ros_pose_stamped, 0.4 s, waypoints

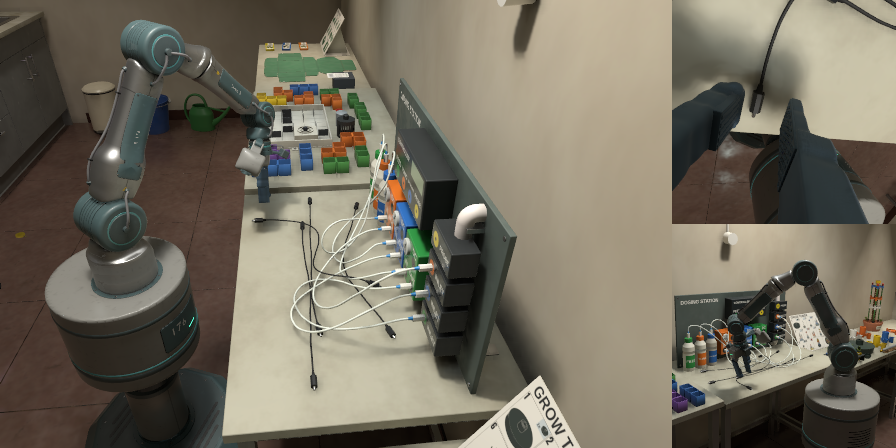R 244 385 88, 12 -27 -95, 38 -88 30, 34. Base. Camera 821 -759 849, -24 79 -56, 96 30 1
pose: {position: {x: 0.2438, y: 0.3850, z: 0.0881}, orientation: {x: 0.968, y: 0.199, z: 0.033, w: 0.148}}
gripper: {position: 0.0340}
base: {forward: 0.0000, left: 0.0000, turn_left: 0.000}

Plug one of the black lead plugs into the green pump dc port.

pose: {position: {x: 0.2393, y: 0.3876, z: 0.0486}, orientation: {x: 0.968, y: 0.202, z: 0.032, w: 0.148}}
base: {forward: 0.0001, left: 0.0001, turn_left: 0.000}
